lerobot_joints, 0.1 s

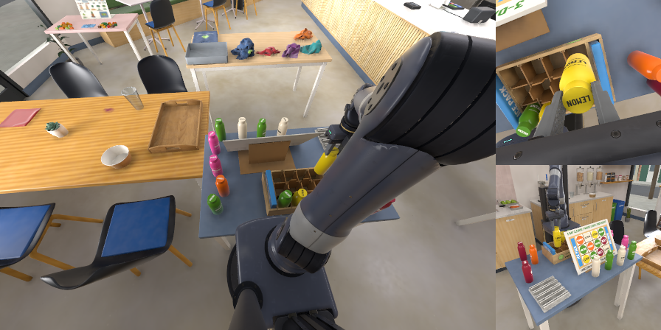R joints 36 17 99 0 64 -35, 356 -218 1102, -1 0 -100, -3 -100 0, 35. Torso joints 590. Base. Head -6 57. Camera 10 145 1602, 54 -6 -84, -11 -99 0
{"j1.pos": 36.2, "j2.pos": 17.3, "j3.pos": 99.0, "j4.pos": -0.3, "j5.pos": 63.9, "j6.pos": -34.6, "grip.pos": 32, "t1.pos": 589.8, "forward.pos": 0.0, "left.pos": 0.0, "turn_left.pos": 0.0, "pan.pos": -6.2, "tilt.pos": 57.2}

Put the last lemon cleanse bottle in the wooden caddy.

{"j1.pos": 36.5, "j2.pos": 18.7, "j3.pos": 99.7, "j4.pos": -0.5, "j5.pos": 61.7, "j6.pos": -34.8, "grip.pos": 1, "t1.pos": 590.0, "forward.pos": 0.0, "left.pos": -0.1, "turn_left.pos": 0.0, "pan.pos": -6.2, "tilt.pos": 57.2}
